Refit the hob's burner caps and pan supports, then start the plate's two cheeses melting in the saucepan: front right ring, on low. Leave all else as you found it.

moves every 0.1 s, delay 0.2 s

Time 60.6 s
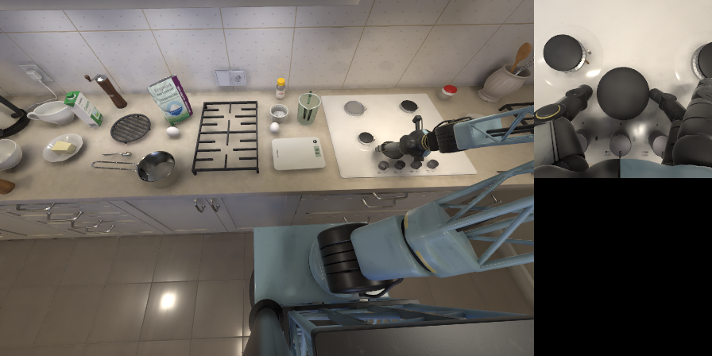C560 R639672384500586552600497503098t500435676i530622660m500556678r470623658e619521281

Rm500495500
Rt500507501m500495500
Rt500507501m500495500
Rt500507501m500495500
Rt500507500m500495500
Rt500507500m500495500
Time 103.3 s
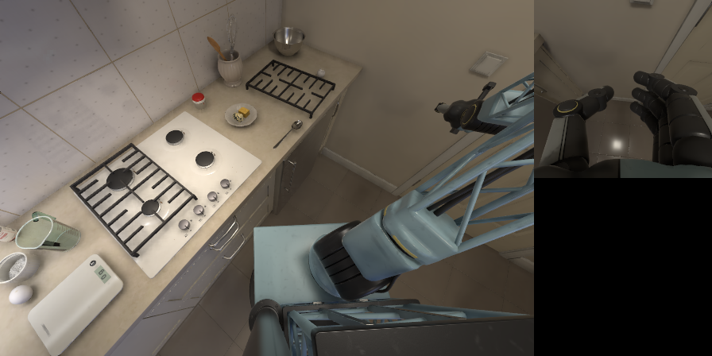C560 R682638399546558568583500444030t500472676i530526678m500525678r470525678e597512295

B503500583
B503500581
B503500579
B503500576
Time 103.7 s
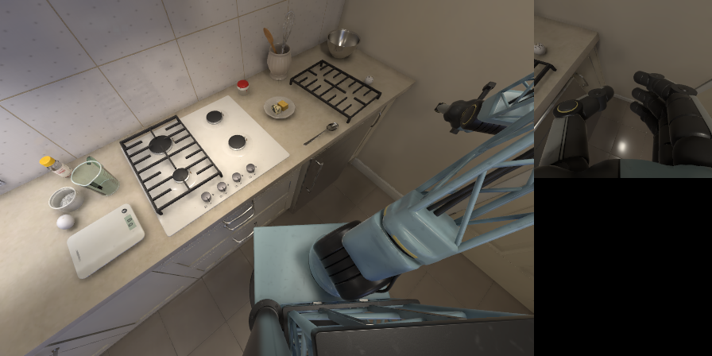C560 R682638399546558568583499444030t500472676i530526678m500525678r470525678e599512294

B503500573
B503500570
B503500566
B502500561
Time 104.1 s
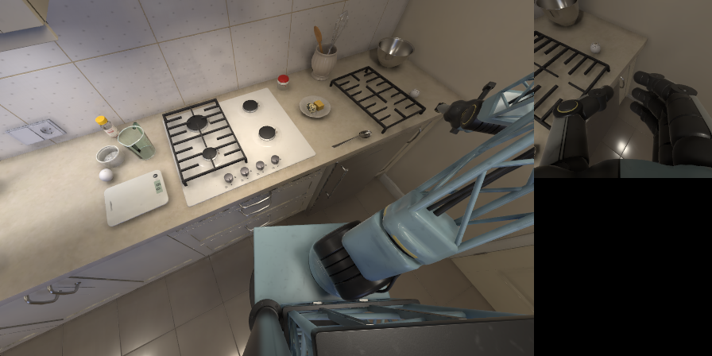C560 R682638399546558568583499444030t500472676i530526678m500525678r470525678e598512295

R501500499 B502500556
B502500550
B502500545
B501500540
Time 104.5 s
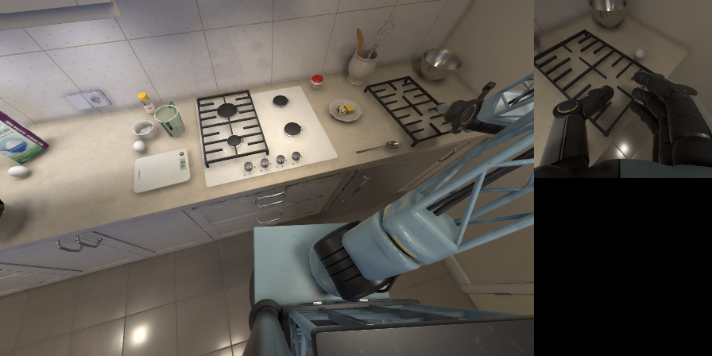C560 R682638399546558568583499444030t500472676i530526678m500525678r470525678e599512294

B501500534
R501500499 B501500527
B501500520
B501500514
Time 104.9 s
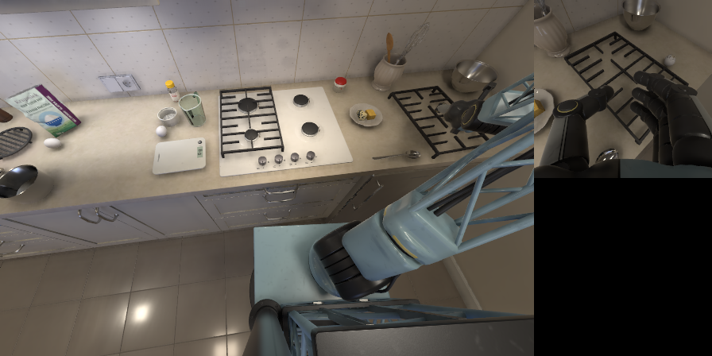C560 R682638399546558568583499444030t500472676i530526678m500525678r470525678e599512294

R501499499 B500500508
hold
hold
hold
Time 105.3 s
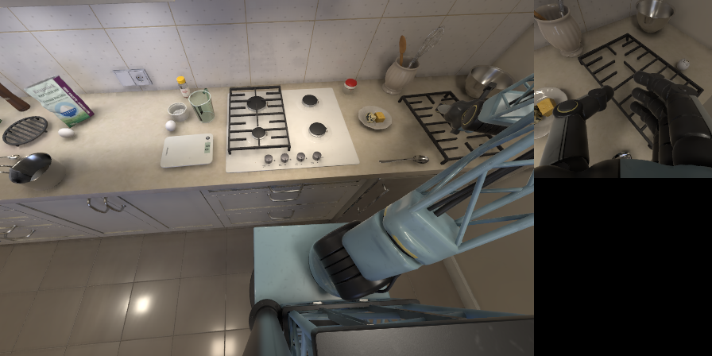C560 R683638399546558568583499444030t500472676i530526678m500525678r470525678e599512293

hold
R507503505496500499500
R513506511490499499500
R518509518484497499500
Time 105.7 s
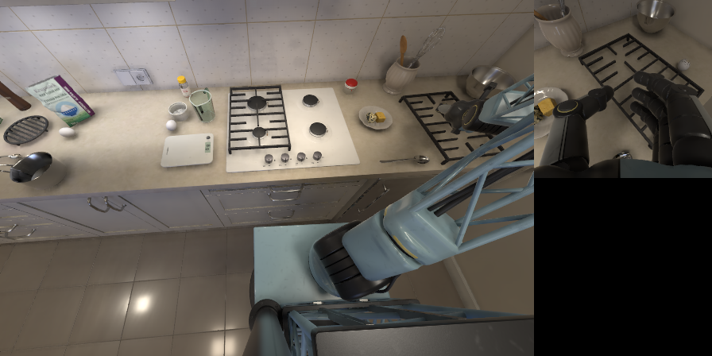C560 R683638399546558568583499444030t500472676i530526678m500525678r470525678e599512294

R520508517480496499500
R521509518478495501500
R522509519477494502500e525520518
R524509519477492505500e531526520
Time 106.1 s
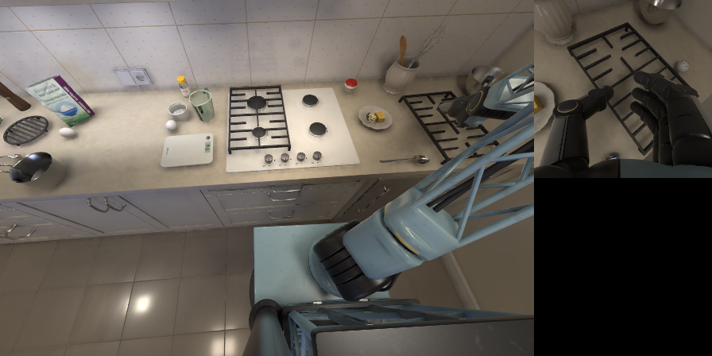C560 R690642405544571555586486450030t500472676i530526678m500526678r470525678e605517301

R522509521477489507500e534531524
R523509520480487509500e536536527
R523510519483485510500e535540529
R522510518486484511500e535544528
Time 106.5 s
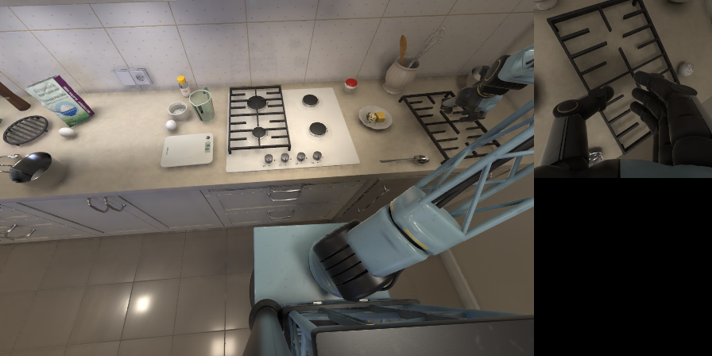C560 R698645412534587536591479465030t500472676i530526678m500525678r470525678e615525307

R521510516488483510500e532547529
R521510515490483509500e527549531
R520510516492483507500e524550529
R519510516495485505500
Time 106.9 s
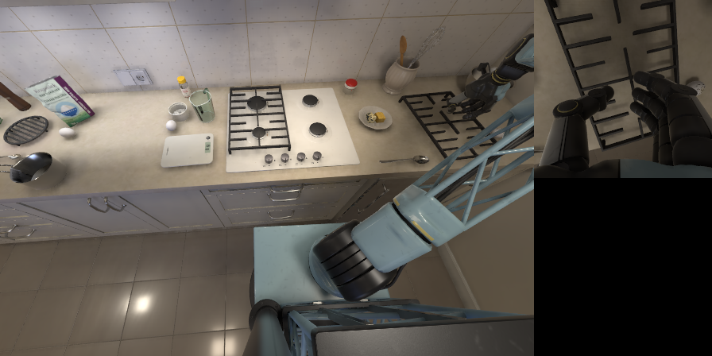C560 R707650419514597521599488491030t500472676i530526678m500525678r470525678e629543319

R518510513497490503500
R513507510499494501500
R506503507
hold
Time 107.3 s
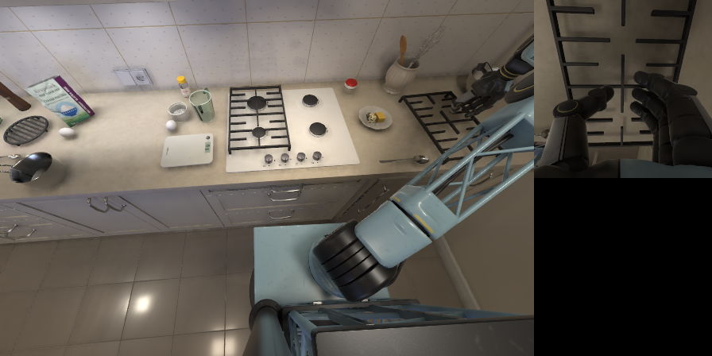C560 R714654425502599514599497512030t500472676i530526678m500526678r470525678e638563329

R501500499
hold
R500502499t500501500i500499500m500499500r500499500
R497508499
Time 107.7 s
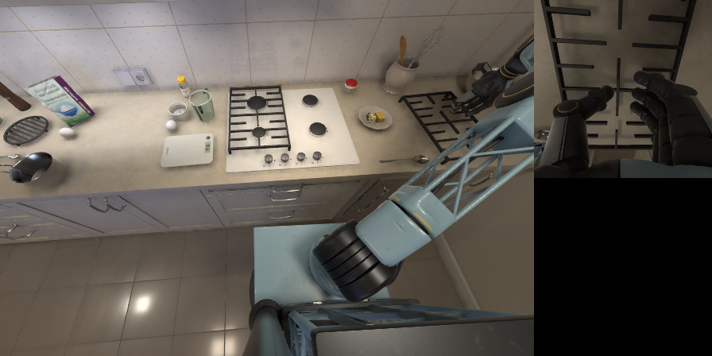C560 R716655426501599514599497514030t500472676i530526678m500526678r470525678e639567331

R495516498
R494521498
R495523498
R497522499
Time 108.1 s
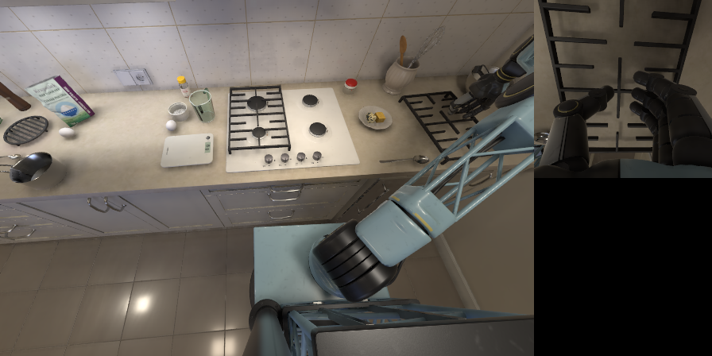C560 R715659426501599514599497514029t500473676i530525678m500525678r470524678e639566331

R498521500
R499517500
R499515500500499500500
R501509499
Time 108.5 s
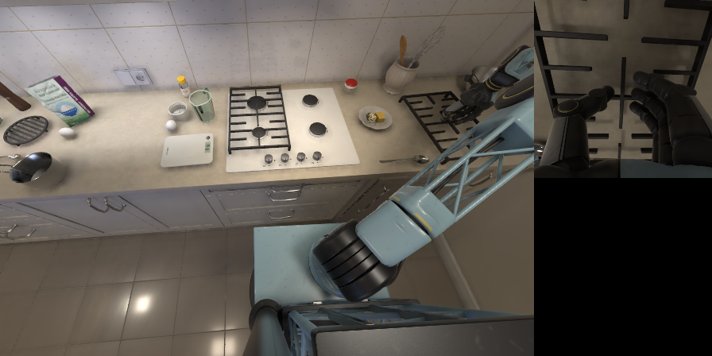C560 R714668426501599514599497514028t500473676i530525678m500525678r470524678e640568331

hold
R502501497
hold
Rt500501500i500499500m500498500r500498500
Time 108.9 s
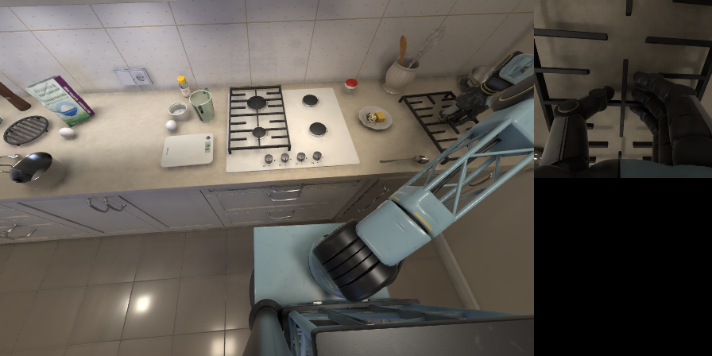C560 R713671426501599514599497515028t500473676i530525678m500525678r470524678e640569332

Rt500505500i500495500m500495500r500495500
R501501498m500495500
Ri500495500m500495500r500495500
Rt500505500i500495500m500495500r500495500
Rt500505500i500495500m500495500r500495500
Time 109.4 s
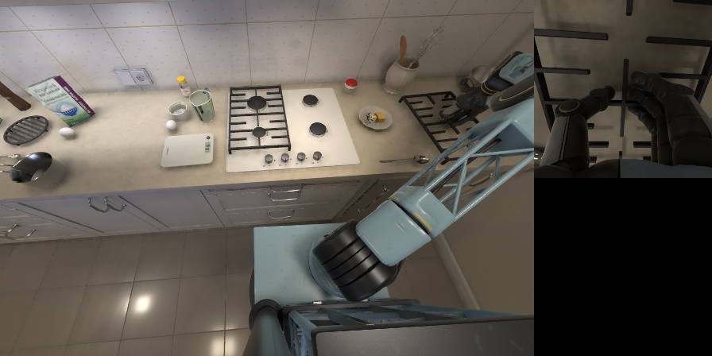C560 R713671426501599514599497515022t500475676i530521678m500520678r470520678e640569332

Rt500506500i500495500m500495500r500495500
Rt500506500i500495500m500494500r500495500
Rt500507499i500495500m500494500r500495500
Rt500507499i500500499m500499500r500495500
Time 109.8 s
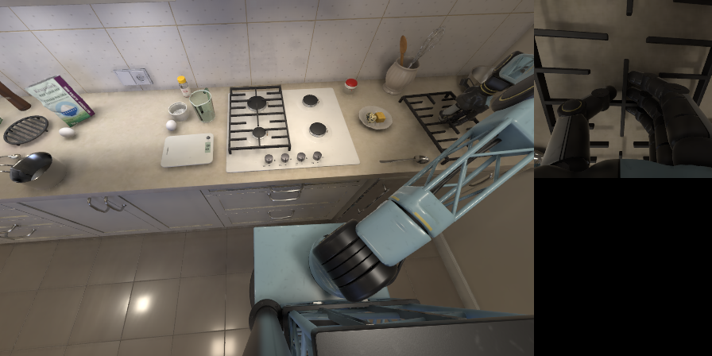C560 R713671426501599514599497515015t500478677i530516678m500515678r470515678e640569332

Rt500507499i500501500m500500499r500495500
R501502498t500507499r500500499
Rr500500499
Rt500506500
Rt500506500
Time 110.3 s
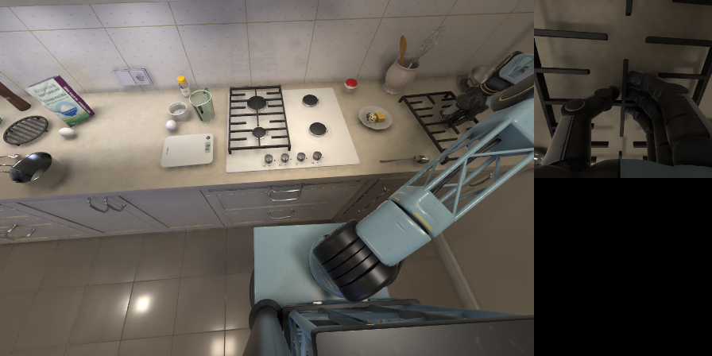C560 R713671426501599514599497515008t500483676i530515678m500515678r470512679e640569332

Rt500506500
Rt500506497i500497499m500497499r500497499
Rt500516492i500491497m500491497r500491497
R502501498t500525485i500485494m500485494r500485494
Rt500528484i500484493m500484493r500484493
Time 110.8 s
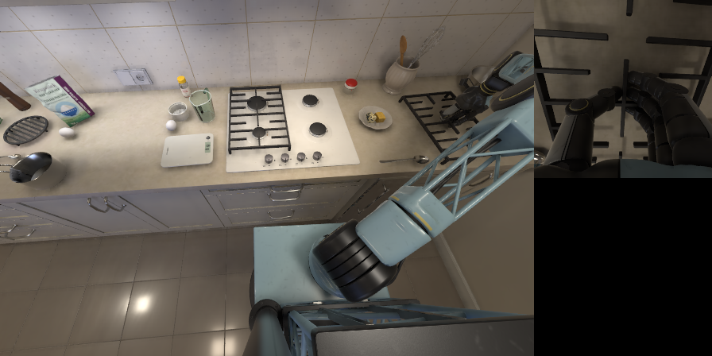C560 R713671426501599514599497515003t500488676i530514678m500514678r470511678e640569332

R502499497i500484493m500484493
R502494497
R502487498500500499500
R501479499499501499500
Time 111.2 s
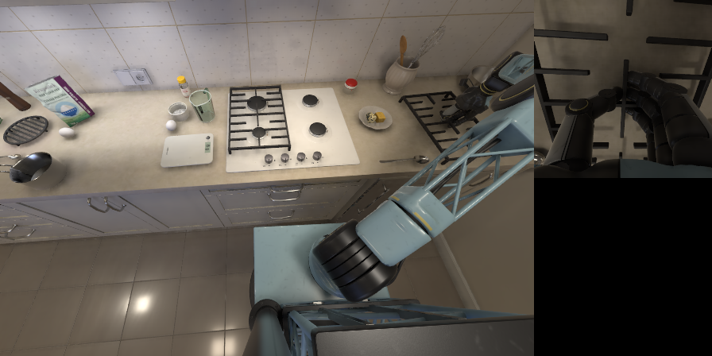C560 R713671426501599514599497514000t500489675i530513678m500513678r470509678e640569332

R500470498498502499500
R498465487497502499500
R497461474i500486495r500483492
R497460463e493462472
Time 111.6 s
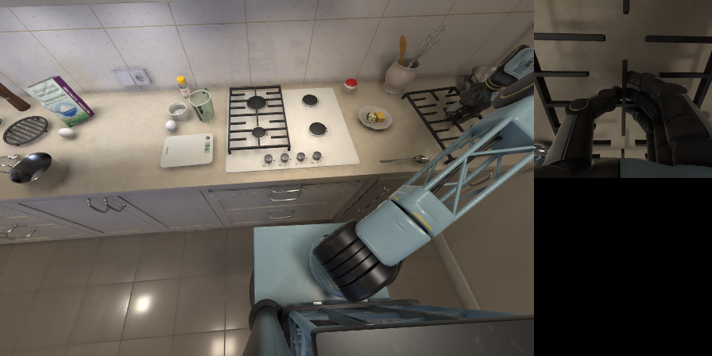C560 R713664424502599512599497512000t500489675i530512677m500513678r470511678e638565331

R495460459e493461468
R490466461i500485494r500485493
R482470467
R469477482
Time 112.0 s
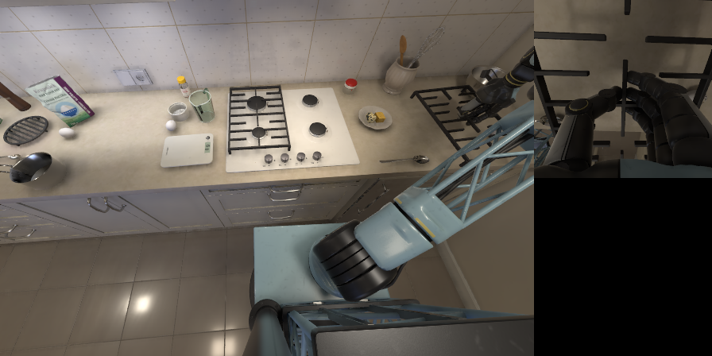C560 R711651408503599512599496512001t500489675i530512677m500513678r470510678e634549318

R458484497
R450491509498501500500
R448494513
R449495513e477483504
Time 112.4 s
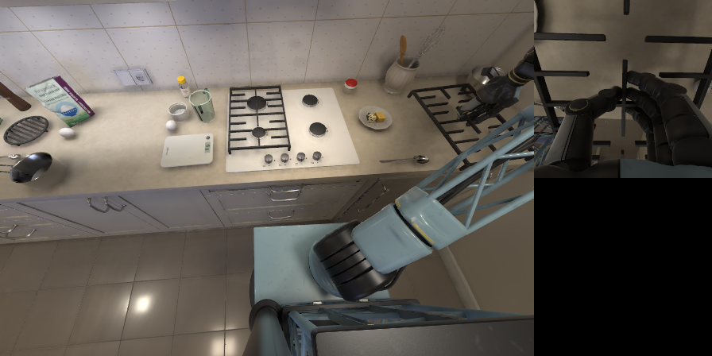C560 R699646404502599512599496512001t500489675i530512677m500513678r470510678e627539313

R449495512e479485503
R449494513
R448494513499501500500
R447494514
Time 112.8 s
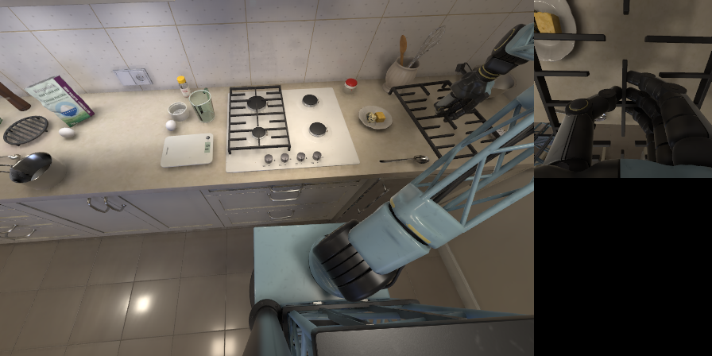C560 R676645411503599511599496511001t500489675i530512677m500513678r470510679e615529314

R448495513
R448495513
R448495513e480491506
R448495514499501500500
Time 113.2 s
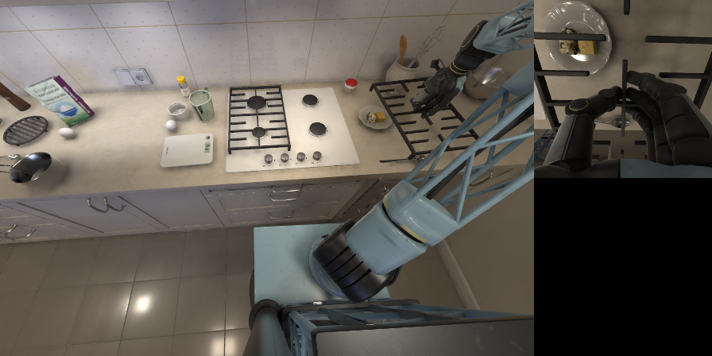C560 R657645416503599511599496509001t500489675i530512677m500513678r470510678e607525316

R449495514
R449495513
R449495513
R449494513
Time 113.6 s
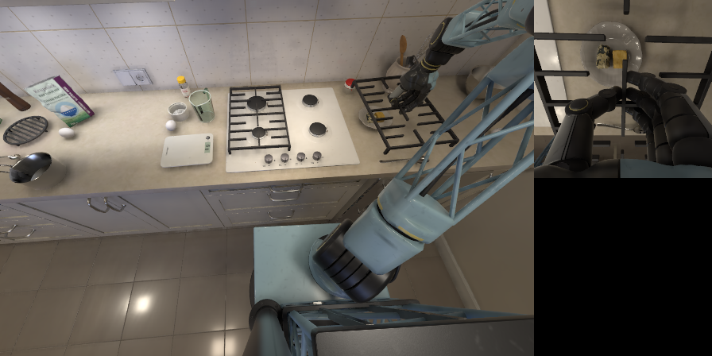C560 R636646422503599511600496509001t500489675i530512677m500513678r470510678e598521319

R448494513499501501500e483496507
R448495513
R450495512
R449495513
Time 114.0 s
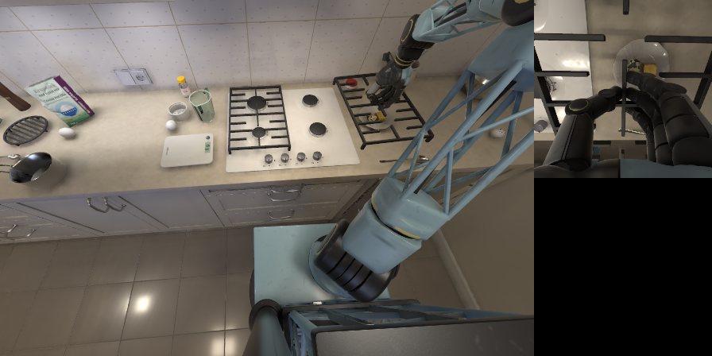C560 R613646428503599510600496507001t500489675i530512677m500513678r470510678e588519322

R448494513499501500500
R449495513
R450495513e483501510
R449495513e484502510
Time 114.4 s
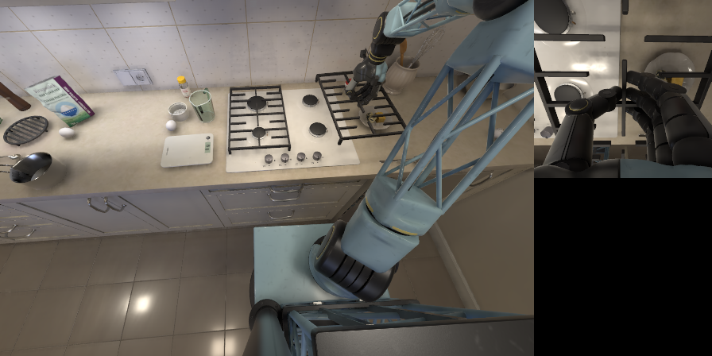C560 R594646433503599510600496506001t500489675i530512677m500513678r470510679e582519325

R450495513e483503511
R451500512500500500500e482504513
R455506510500501500500e483505515
R464512507e487506515
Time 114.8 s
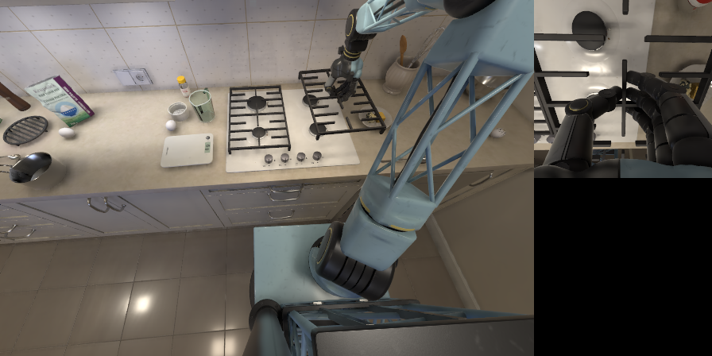C560 R574646439503599510600496506001t500489675i530512677m500513678r470510679e574519330

R473514504e491507513
R482512501
R489507500
R494501500
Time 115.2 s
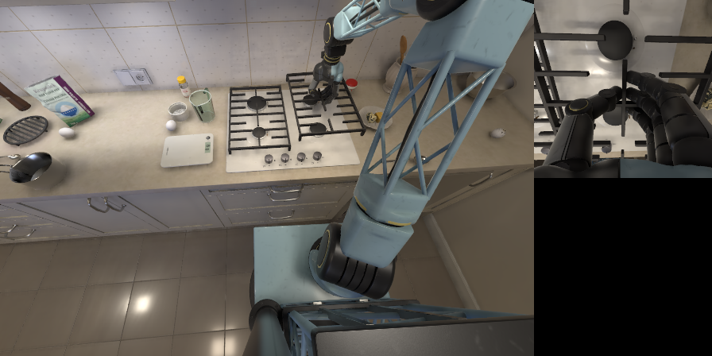C560 R560653442503599510600496505001t500489675i530512677m500513678r470510679e569522336

hold
hold
hold
R500495499
hold
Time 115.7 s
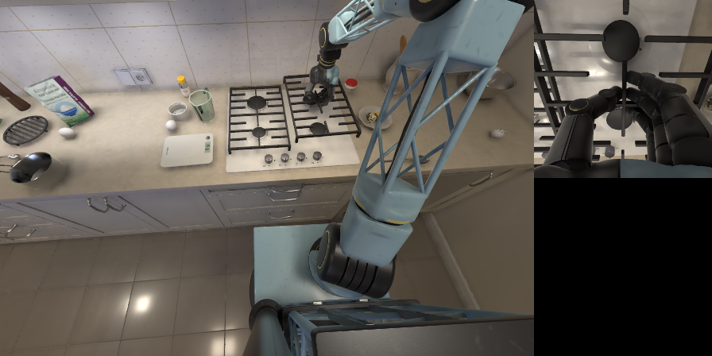C560 R558655442503599510600496505001t500489675i530512677m500513678r470510679e568523338

R501494498
hold
hold
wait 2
R497502499499501501500
